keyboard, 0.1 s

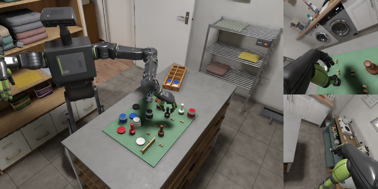R -594 528 701, 0 100 0, 34 0 -94, 96, tips 15 -12 123, 21 106 124, 4 106 125, -13 107 122, -28 104 102. L 153 781 842, 9 99 10, -98 8 16, 29, tips 15 -25 124, 23 -68 125, 7 -68 125, -10 -40 66, -21 -39 60. Base. Camera 908, 0 62 78, 100 0 0

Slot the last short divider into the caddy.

L> a12 f1 s21 e3
